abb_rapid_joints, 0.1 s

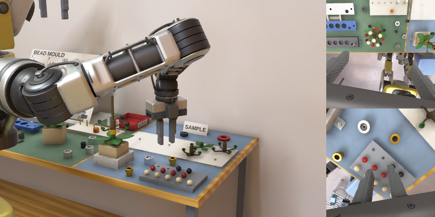R joints 115 33 -127 98 -70 66 -15, 459 -164 101, 0 0 -100, 93 -36 0, 26. L joints 153 40 -124 76 132 -113 30, 400 280 442, 0 0 -100, 0 -100 0, 110. Torso joints 350. Base. Camera -400 -930 527, 71 65 -28, 67 -74 0
T_ROB_R: MoveAbsJ [115.5,32.9,-126.7,98.3,-70.4,66.3,-14.7], vmax, fine, tool0;
T_ROB_R: g_MoveTo 25.6;
T_ROB_L: MoveAbsJ [153.4,39.7,-123.7,76.1,131.7,-112.5,30.5], vmax, fine, tool0;
T_ROB_L: g_MoveTo 110.0;
Set_torso [350.4];
Set_base [0.0,0.0,0.0];

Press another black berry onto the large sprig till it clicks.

T_ROB_R: MoveAbsJ [110.4,36.9,-126.0,96.4,-75.2,65.8,-9.9], vmax, fine, tool0;
T_ROB_L: MoveAbsJ [153.4,39.7,-123.7,76.2,131.6,-112.5,30.5], vmax, fine, tool0;
Set_base [0.1,0.1,0.0];
